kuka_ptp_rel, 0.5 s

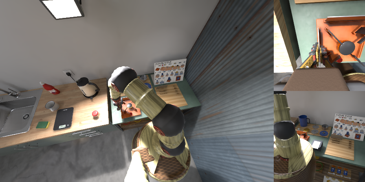R joints -41 25 45 91 0 19 35, 411 328 938, 0 0 -100, 11 -99 0, 2. Torso joints 424. Base. Camera 45 190 1898, 50 -6 -87, -11 -99 0

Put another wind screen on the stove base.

PTP_REL {A1 0.12, A2 1.30, A3 0.08, A4 -0.94, A5 0.58, A6 -0.15, A7 -0.64}
GRIP(16.9)
